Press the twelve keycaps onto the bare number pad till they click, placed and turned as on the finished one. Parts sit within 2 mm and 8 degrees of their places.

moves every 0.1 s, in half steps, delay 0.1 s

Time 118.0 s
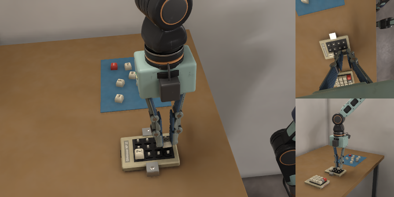C541 R502631374500600500599500511016e562505403

R500500500500502500500
hold
hold
R500508500500498500500
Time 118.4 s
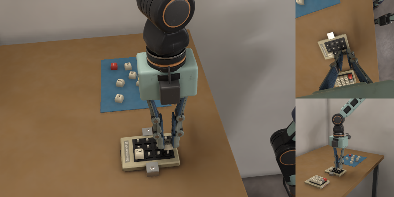C541 R502631373500600500600500508016e563505402

R500516500
R500520498
R500518498
R500522500
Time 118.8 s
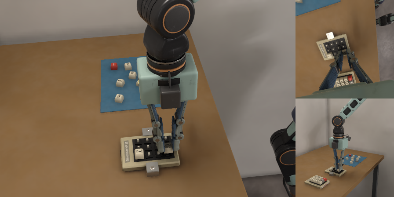C541 R502634373500600500600500509016e561507401

R500524502
R500526500
R500534500
hold
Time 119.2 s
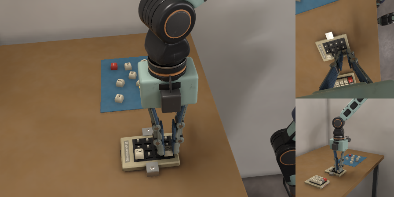C541 R502635373500600500600500509015e561508401

R500532500
R500518500
R500506500
R500502500
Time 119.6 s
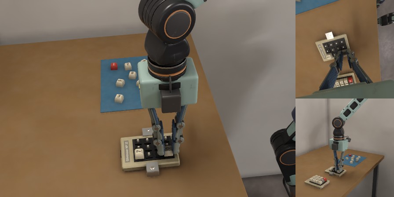C541 R502635373500600500600500509015e561507401

hold
hold
R500502500500500500511
hold
hold
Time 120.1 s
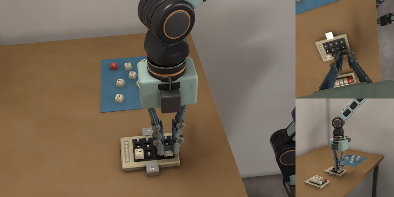C541 R502635373500600500600500508019e561507401

hold
R500492500
R500478500
R498468512500494500500e507480521
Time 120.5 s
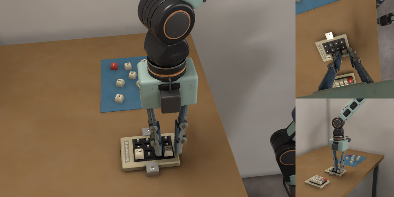C541 R502635373500600500600500508027e561507401

R493468537500484500500
R484474575500472500500
R478482608500458500500
R475494627498450500500
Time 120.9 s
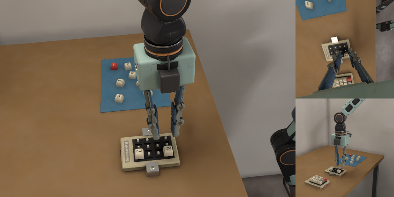C541 R501629382500600501598500520027e562502408

R474508633498446498500
R477518624500450498500
R479528614500454500500
R483530595500462500500
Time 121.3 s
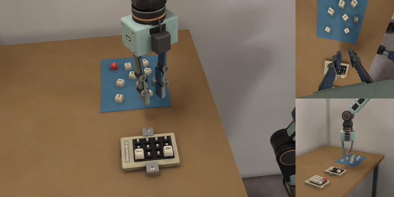C541 R495629409500600499584500555027e559502426

R487528568500472500500
R491518540502484502500
R496508517502492502500
hold
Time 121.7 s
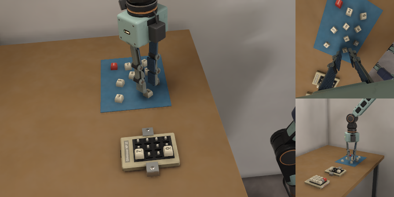C541 R492635425500600500570500572027e555506436

hold
R498514498500500500496
R498524498
R498524500
